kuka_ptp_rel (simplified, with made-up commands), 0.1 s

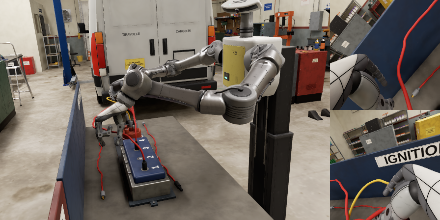R joints 37 63 -40 114 56 -35 84, 689 -196 245, 10 79 -60, 99 -12 0, 21, tips 14 25 135, 16 76 135, 6 47 81, -11 43 72. L joints 56 54 -46 93 47 -71 32, 778 330 221, 5 17 -98, -98 19 -2, 18, tips 15 -27 134, 17 -75 135, 7 -47 80, -11 -43 71. Torso joints 829. Base. Camera 810 1254 604, -24 -93 -29, -96 26 -5

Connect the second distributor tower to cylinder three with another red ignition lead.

R: PTP_REL {A1 0.32, A2 1.08, A3 -0.03, A4 -0.05, A5 2.21, A6 0.66, A7 -1.06}
R: GRIP(8.4)
R: SET_thumb({thumb_x 0.7, thumb_y 1.4, thumb_z -1.6})
L: PTP_REL {A1 0.06, A2 -0.04, A3 -0.04, A4 0.15, A5 -0.10, A6 -0.16, A7 0.14}
L: GRIP(17.8)
